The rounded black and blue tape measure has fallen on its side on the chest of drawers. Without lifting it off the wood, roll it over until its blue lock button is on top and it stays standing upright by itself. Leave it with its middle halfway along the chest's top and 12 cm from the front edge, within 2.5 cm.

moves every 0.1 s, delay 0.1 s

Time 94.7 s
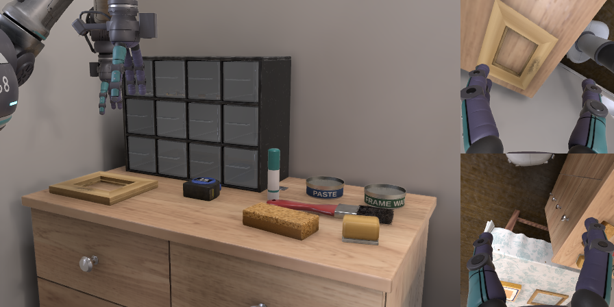C512 R470518409500600500506500600083t500450596i508549597m492549597e439460364 L436535512500600500494500400084t500550596i508451597m492451597e444463466

hold
L505502500500497500500t500497501i500503501m500503501
L514505501500492499500t500491503i500507502m500507502
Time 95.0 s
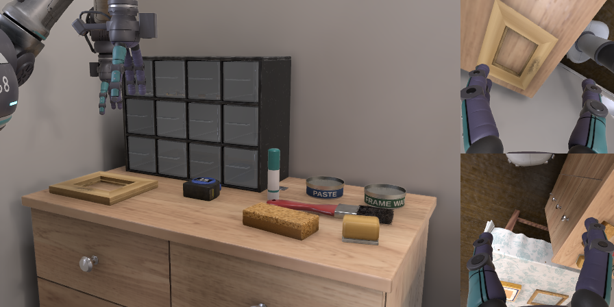C512 R470518409500600500506500600083t500450596i508549597m492549597e439460364 L436536513500600500495500400084t500550596i508451597m492451597e445463466

L523508503501488499500t500497501i500503501m500503501
L529511504501484499500t500502499i500499499m500499499
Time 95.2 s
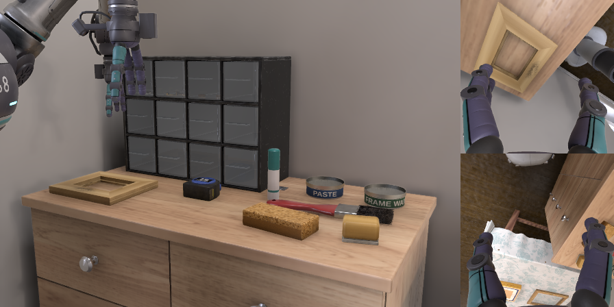C512 R470518409500600500506500600083t500450596i508549597m492549597e439460364 L441537513501600501504501400079t500545598i508455598m492455598e447465466

L533514504500482499500i500497499m500497499
L533515504501481498500
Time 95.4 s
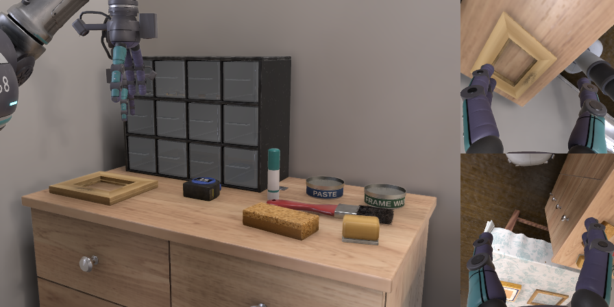C512 R470518409500600500506500600083t500450596i508549597m492549597e439460364 L448540514501600501517501402083t500548597i508453597m492453597e451469466

L533515504501481498500
L533515504501481498500
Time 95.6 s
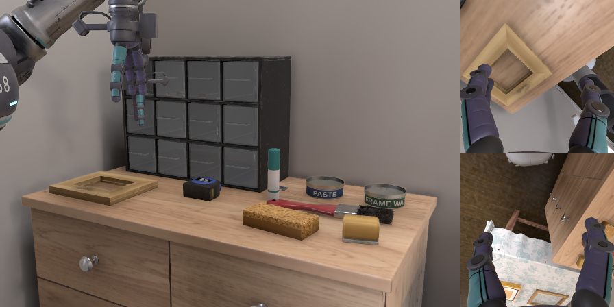C512 R470518409500600500506500600083t500450596i508549597m492549597e439460364 L455544515502600502531501405084t500549596i508452597m492452597e455473466

L532516504501481499500
L531517504501481499500
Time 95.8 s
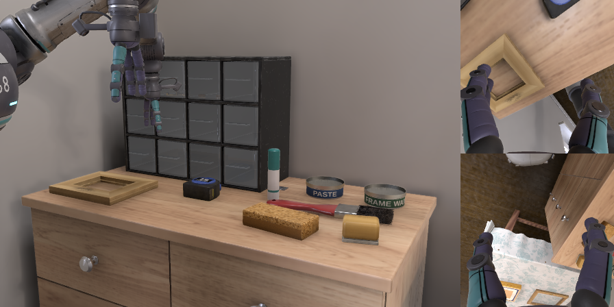C512 R470518409500600500506500600083t500450596i508549597m492549597e439460364 L463547516503600503544502410084t500549596i508452597m492452597e458478466

L531519504501481498500e513526501
L530520504500481498500e512528501
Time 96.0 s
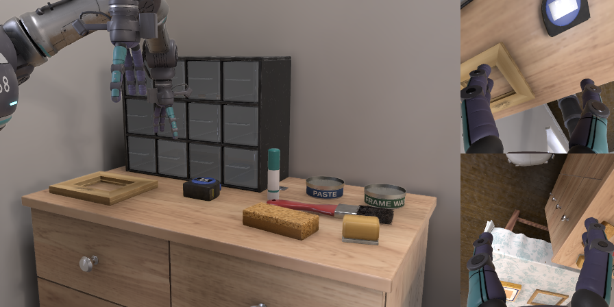C512 R470518409500600500506500600083t500450596i508549597m492549597e439460364 L469551517503600504557502418084t500549596i508452597m492452597e461484466

L529521504500481498500
L528523504501481498500
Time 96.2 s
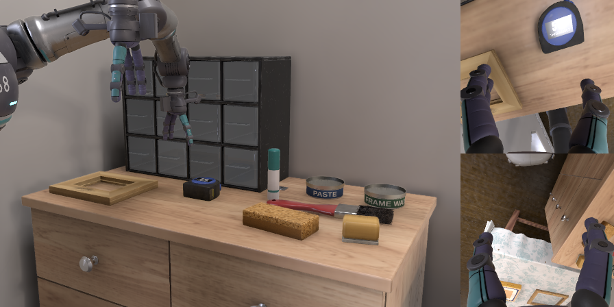C512 R470518409500600500506500600083t500450596i508549597m492549597e439460365 L476556518504600504568501426084t500549596i508452597m492452597e463490467

L524526504501481499500
L521529504501481499500
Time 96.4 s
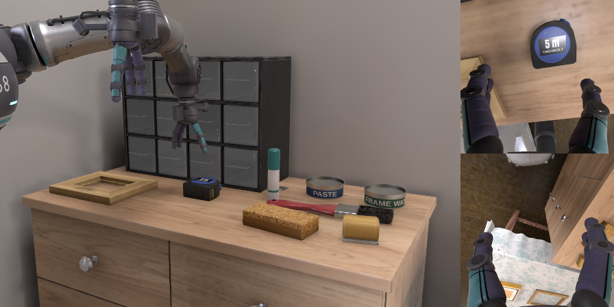C512 R470518409500600500506500600083t500450596i508549597m492549597e439460365 L481562519504600506577501437084t500549596i508452597m492452597e464496469

L515527503501484498500
L508521502501488498500
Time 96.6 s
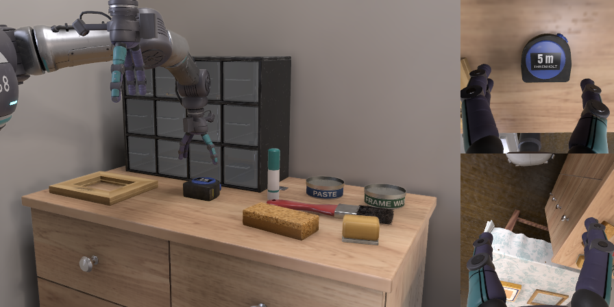C512 R470518409500600500506500600083t500450596i508549597m492549597e439460365 L485568520504600507585500447084t500549596i508452597m492452597e464502470

L503513501500492499500
L500506501
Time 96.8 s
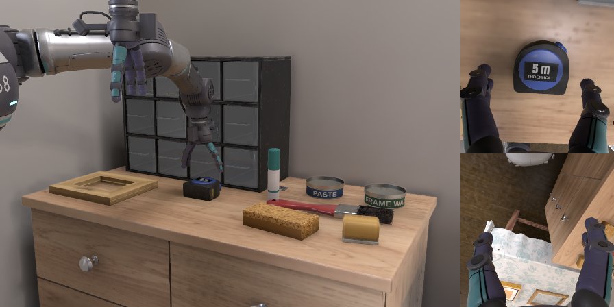C512 R470518409500600500506500600083t500450596i508549597m492549597e439460365 L486571521504600507588500453084t500549596i508452597m492452597e464505471

hold
hold
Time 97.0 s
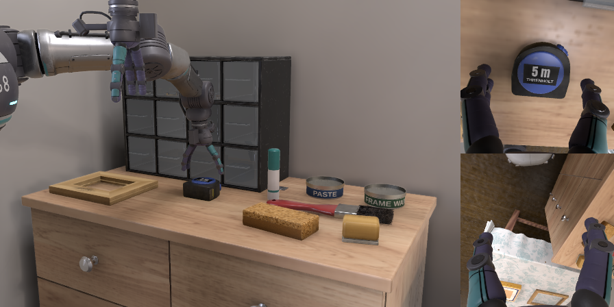C512 R470518409500600500506500600083t500450596i508549597m492549597e439460365 L486572521504600507588499453084t500549596i508452597m492452597e464505471

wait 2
L499510492499501501500
L497520486498502502500
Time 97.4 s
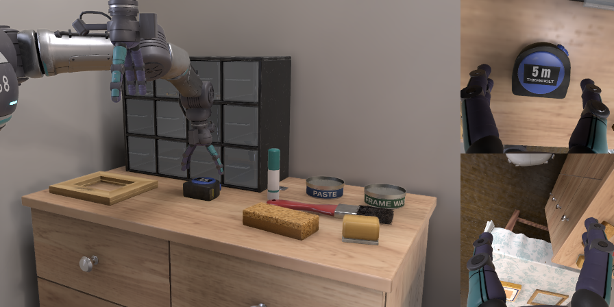C512 R470518409500600500506500600083t500450596i508549597m492549597e439460365 L486572520504600507588500453084t500549596i508452597m492452597e464506471

L497522489498502501500
L499519495499502501500
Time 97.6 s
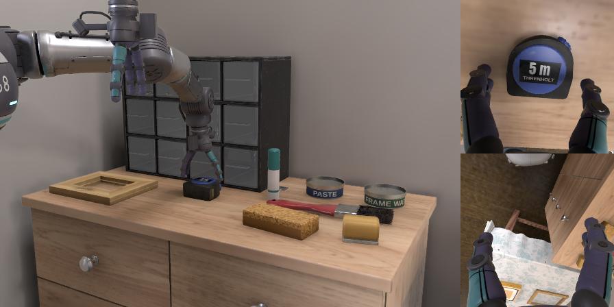C512 R470518409500600500506500600083t500450596i508549597m492549597e439460365 L485577517503600505587500452084t500549596i508452597m492452597e465508470

L500511499
hold
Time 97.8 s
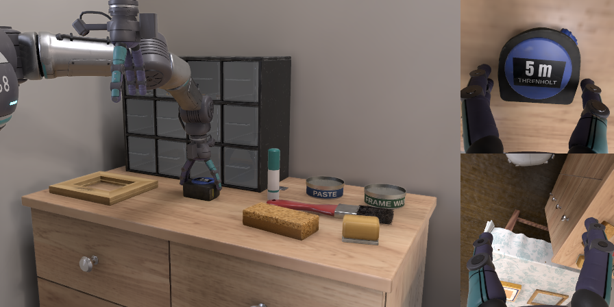C512 R470518409500600500506500600083t500450596i508549597m492549597e439460365 L485581516502600505587500450084t500549596i508452597m492452597e464510470

hold
Lt500498500i500501500m500501500
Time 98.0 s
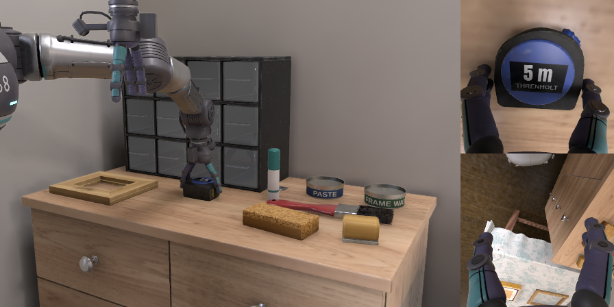C512 R470518409500600500506500600083t500450596i508549597m492549597e439460365 L485581516502600505587500450084t500548596i508452597m492452597e464510470

Lt500495500i500505500m500505500
Lt500492500i500508500m500508500
Lt500490500i500510500m500510500
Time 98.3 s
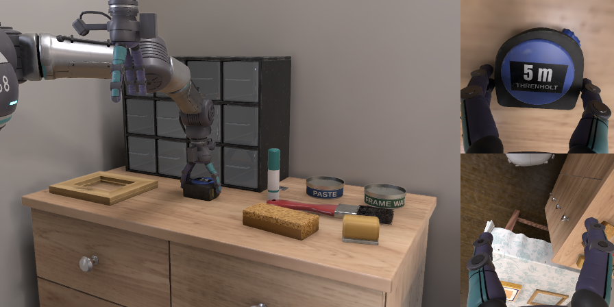C512 R470518409500600500506500600083t500450596i508549597m492549597e439460365 L485581517502600505587500450076t500544596i508457597m492457597e464510470

Lt500493500i500510499m500510499
Lt500486503i500509502m500510502
Lt500469500i500522502m500523502
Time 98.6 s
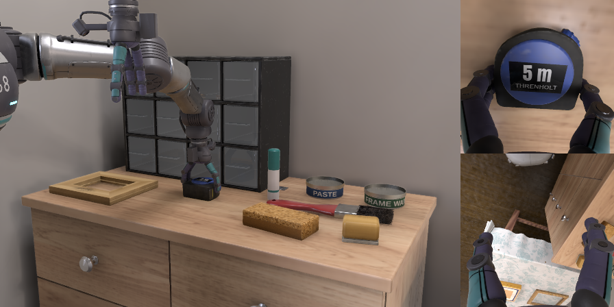C512 R470518409500600500506500600083t500450596i508549597m492549597e439460365 L485581517502600505587500450072t500543596i508460597m492460596e464510470

Lt500455493i500532499m500533499
Li500534498m500535498
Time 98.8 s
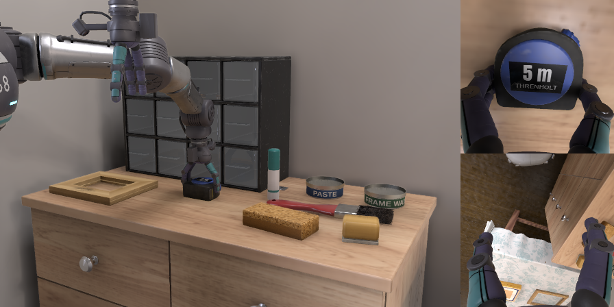C512 R470518409500600500506500600083t500450596i508549597m492549597e439460364 L485581516502600505587500450070t500540597i508460598m492459597e464510470

L499500500t500457489i500536495m500537495
hold
Lt500458490i500537495
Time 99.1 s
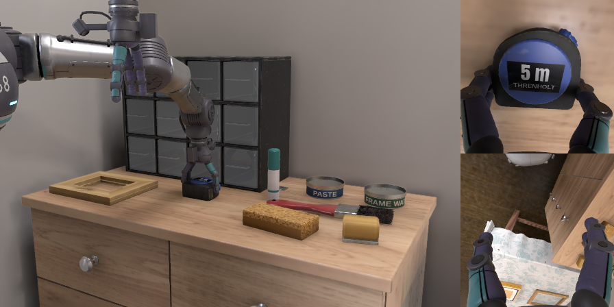C512 R470518409500600500506500600083t500450596i508549597m492549597e439460365 L485581516502600505587501450069t500540596i508459597m492459597e465510470

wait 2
Le499496504
Le497489510
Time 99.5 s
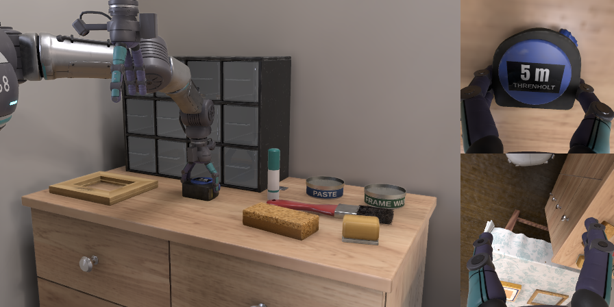C512 R470518409500600500506500600083t500450596i508549597m492549597e439460365 L485581516502600505587501450069t500540596i508459597m492459597e464510471

Re500500499 Le494486513
Le493487515
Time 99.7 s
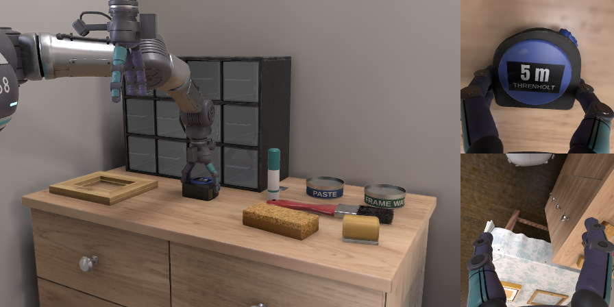C512 R470518409500600500506500600083t500450596i508549597m492549597e439460364 L485581516502600505587501450069t500540596i508459597m492459597e463507473

Le492488514
Le493492514
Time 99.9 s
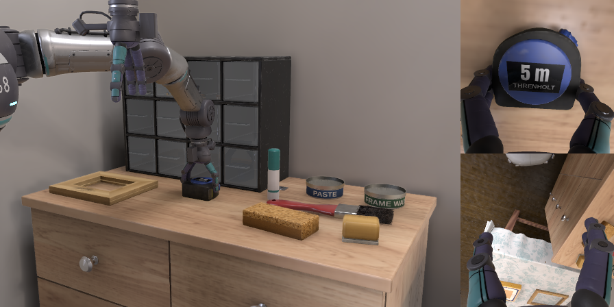C512 R470518409500600500506500600083t500450596i508549597m492549597e439460364 L485581516502600505587501450069t500540596i508459597m492459597e461504476

L500500498501500499500e494491510
L502500493503502497500
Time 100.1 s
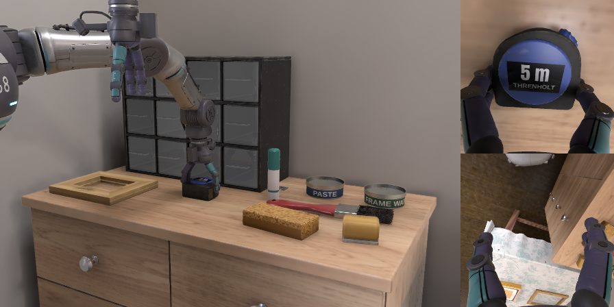C512 R470518409500600500506500600083t500450596i508549597m492549597e439460364 L485581516502600505587501450069t500540596i508459597m492459597e460502479

L505499486507504495500
L507497479511506492500
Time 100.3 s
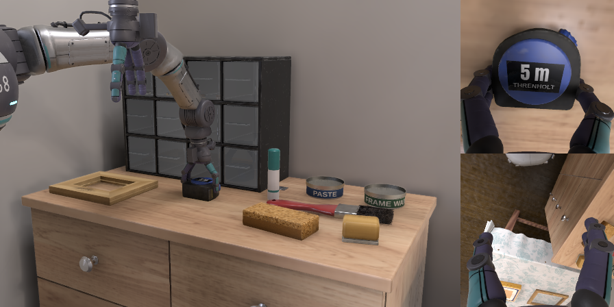C512 R470518409500600500506500600083t500450596i508549597m492549597e439460364 L486581515505600508586500449069t500539596i508459597m492458597e461499477

L508496475513508490500
L508497474514508489500
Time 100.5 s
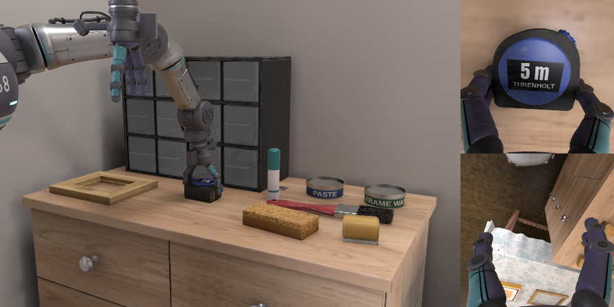C512 R470518409500600500506500600083t500450596i508549597m492549597e439460364 L488580510512598517583500444069t500539596i508459597m492459597e462494473

L507497476514508489500
L506497478514507489500
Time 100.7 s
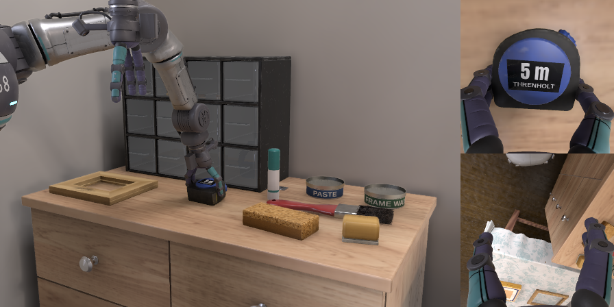C512 R470518409500600500506500600083t500450596i508549597m492549597e439460364 L489580505520594526579500439069t500539596i508459597m492458597e461491472

L504498481514507488500
L500499486514506487500
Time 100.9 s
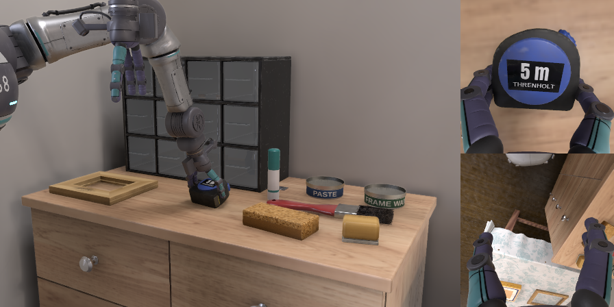C512 R470518409500600500506500600083t500450596i508549597m492549597e439460364 L491579500529589535576501435069t500539596i508459597m492459597e461490473

L498499491513505486500
L497500494513503486500
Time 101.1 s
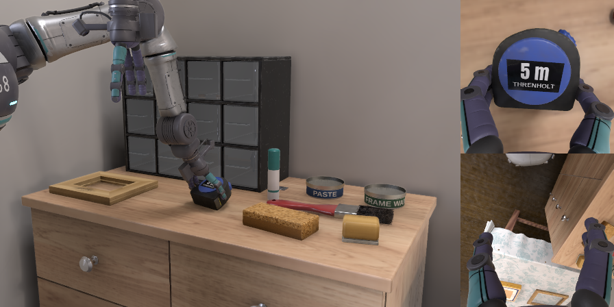C512 R470518409500600500506500600083t500450596i508549597m492549597e439460364 L491579497539582542573501432069t500539596i508459597m492458597e460491475

L496500495513502486500
L495501495513501486500
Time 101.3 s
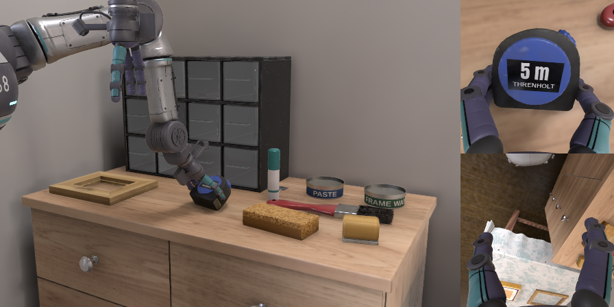C512 R470518409500600500506500600083t500450596i508549597m492549597e439460364 L490579496547573549572500430069t500539596i508459597m492458597e460493476

L495502496514500485500
L495502496514500485500
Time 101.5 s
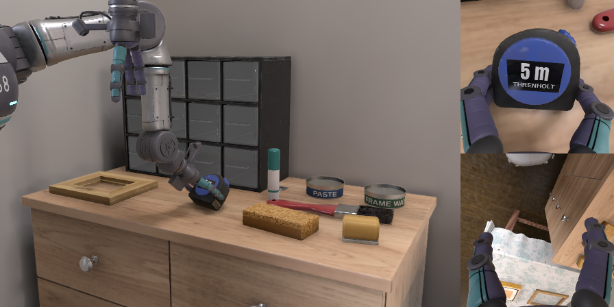C512 R470518409500600500506500600083t500450596i508549597m492549597e439460364 L489579495555563556571500430069t500539596i508459597m492458597e462498474

L495503496513500485500e509527487
L495504496513500486500
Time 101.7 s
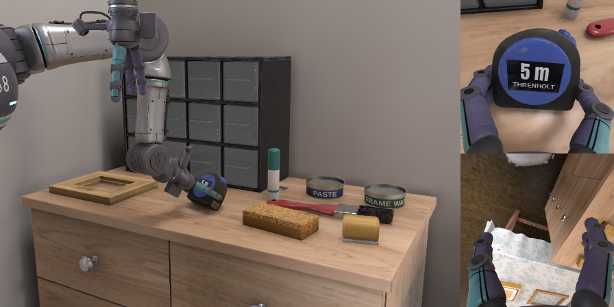C512 R470518409500600500506500600083t500450596i508549597m492549597e439460364 L488579494561550562571500430069t500539596i508459597m492458597e464503472

L495504497513500486500
L496504497513500485500
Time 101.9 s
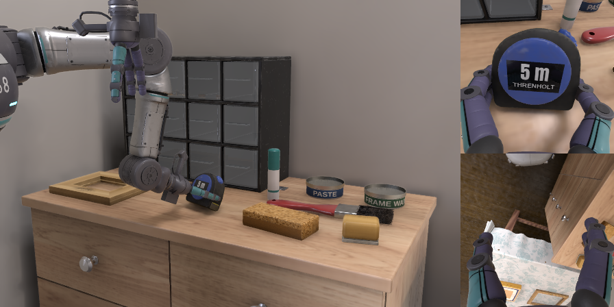C512 R470518409500600500506500600083t500450596i508549597m492549597e439460364 L487579493565538566571501430069t500539596i508459597m492458597e465509469

L496505497511500487500t500462493i500535497m500536497
L497505498506500493500t500465494i500532497m500534497
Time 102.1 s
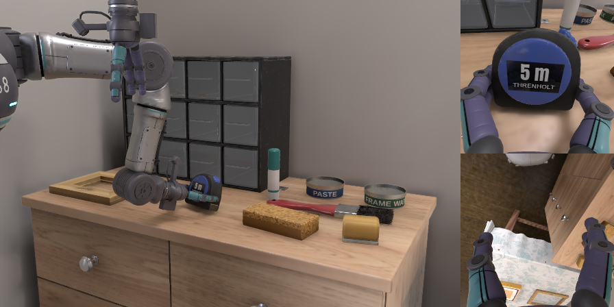C512 R470518409500600500506500600083t500450596i508549597m492549597e439460364 L486580492568524569571500430069t500539596i508459597m492458597e465516467

L497504498t500478500i500520501m500521501
L497504499t500496501i500503501m500504501
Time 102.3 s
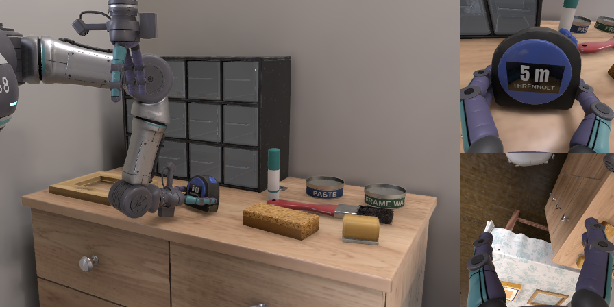C512 R470518409500600500506500600083t500450596i508549597m492549597e439460364 L486580492569519570571500429070t500540596i508459597m492459597e465518466

L498504499t500499500i500501500m500501500
Lm500501500
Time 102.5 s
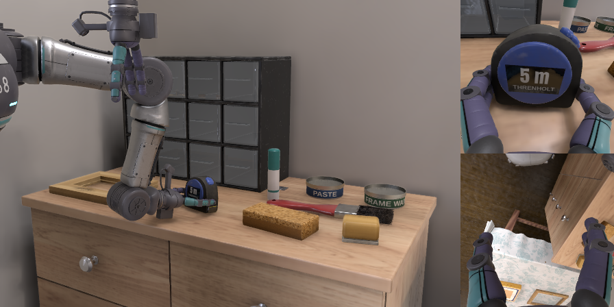C512 R470518409500600500506500600083t500450596i508549597m492549597e439460364 L485581491569519570571500429072t500541596i508458597m492458597e465518466

Lt500494501i500503501m500503501
Lt500485501i500511502m500511502
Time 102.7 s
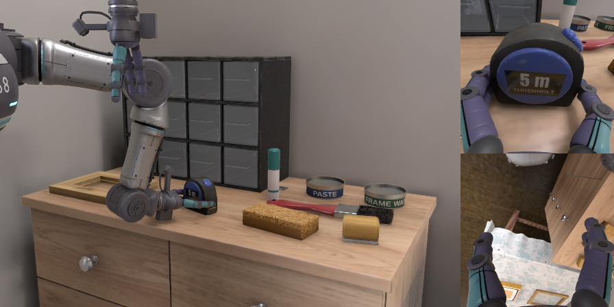C512 R470518409500600500506500600083t500450596i508549597m492549597e439460364 L485581491569519570571500429073t500541596i508457597m492457597e465519466

Lt500475499i500519502m500519502
Lt500484501i500512502m500512502
Lt500498500i500501500m500501500
Lt500502500i500499500m500499500
Lt500502500i500498500m500498500
Li500498500m500498500
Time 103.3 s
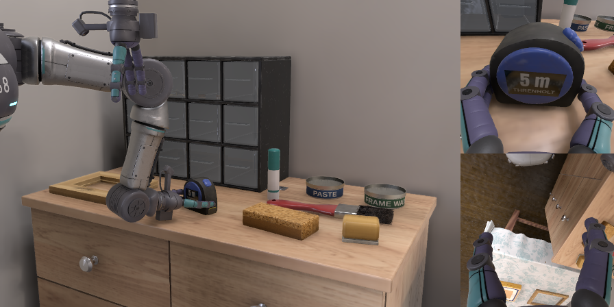C512 R470518409500600500506500600083t500450596i508549597m492549597e439460364 L485581491569519570571500430075t500542596i508457597m492456597e465519466

Lt500501500i500498500m500498500
Lt500502500
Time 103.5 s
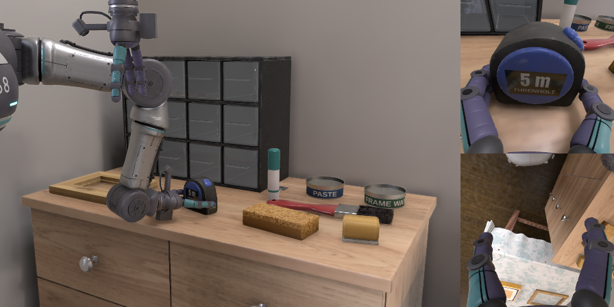C512 R470518409500600500506500600083t500450596i508549597m492549597e439460364 L485581491569519570571500430078t500543596i508455597m492454597e465519466

Lt500503500m500501500
L499498499499500501500t500503500i500499500m500499500
L498492497497500504500t500505500i500496500m500496500
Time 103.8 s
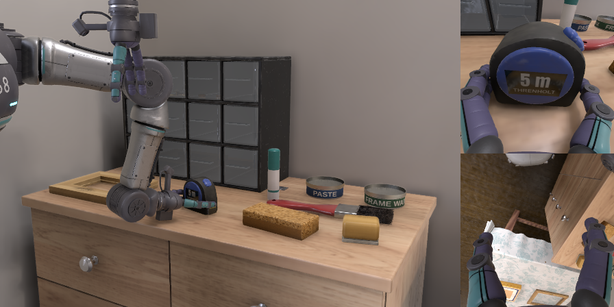C512 R470518409500600500506500600083t500450596i508549597m492549597e439460364 L485581491569520570571500430080t500545596i508454597m492455597e465518466

L496485496494500507500m500496500
L494478495491499510500i500498500
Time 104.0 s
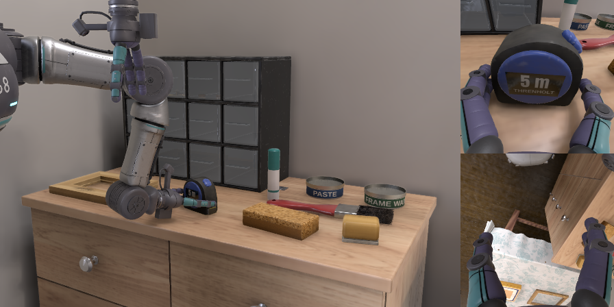C512 R470518409500600500506500600083t500450596i508549597m492549597e439460364 L484579490568524569571500429084t500548596i508452597m492452597e465513467

L494473494488499512500
L494471494487500513500
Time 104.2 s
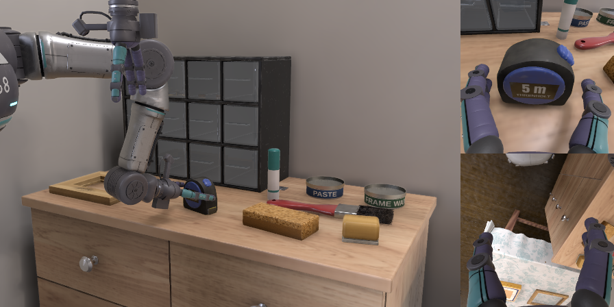C512 R470518409500600500506500600083t500450596i508549597m492549597e439460364 L483574489565535567572500430084t500550596i508450597m492451597e465502470

L494471495487500513500
L495471495488500513500e480448506
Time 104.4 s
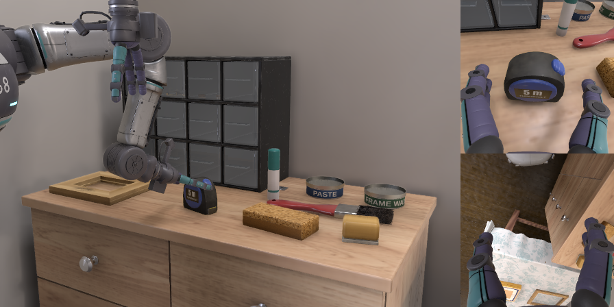C512 R470518409500600500506500600083t500450596i508549597m492549597e439460364 L482568488562548563571500430084t500550596i508451597m492451597e461491472

L496472496488500512500e476451503
L496475497489500510500
